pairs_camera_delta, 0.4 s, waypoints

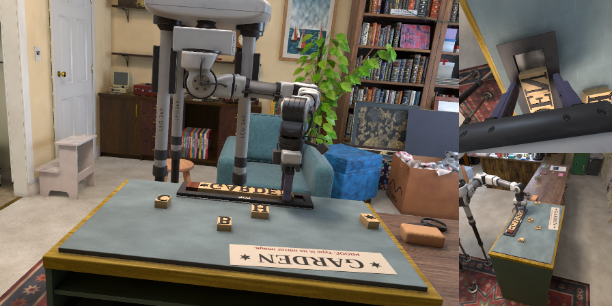R 153 104 1020, -7 97 24, -7 24 -97, 61. Base. Camera 1137, 8 -97 -25

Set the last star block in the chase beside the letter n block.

position x=+11 y=-26 z=-13 rotation rx=+0.0 ry=-0.5 rz=-0.1 | base forward=+0 left=+0 turn_left=+0.0
